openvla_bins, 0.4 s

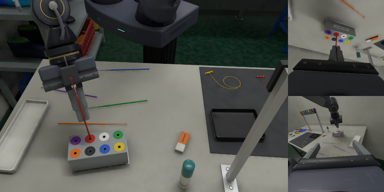R -323 -292 728, 47 75 -46, -88 40 -25, 110. L -135 42 525, 22 94 26, 93 -29 25, 3. Camera 547, -1 -68 -73

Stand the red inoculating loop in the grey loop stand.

128 128 128 128 128 128 255 128 138 139 128 129 129 11
